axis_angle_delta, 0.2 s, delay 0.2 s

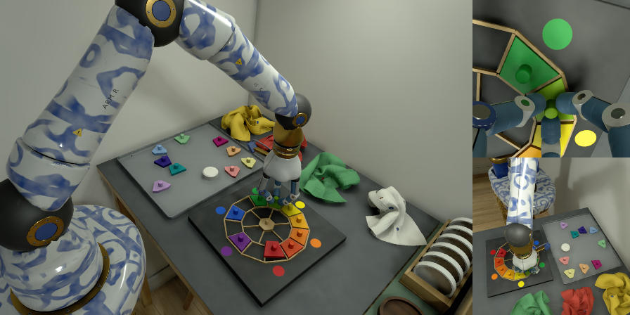R 497 -210 38, 1 0 -100, 82 -57 1, 11, tips 0 -14 146, 12 7 146, -12 6 146. Base. Camera -47 -406 611, 67 40 -62, 55 -83 6

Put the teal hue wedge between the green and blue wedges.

position: -0.5 2.9 3.5; rotation: -0.05 0.02 1.00 9.2; gripper: 1.8; thumb: 0.0 -0.3 0.0; index: 0.3 0.1 0.0; middle: -0.3 0.2 0.0
base: 0.0 0.0 0.0
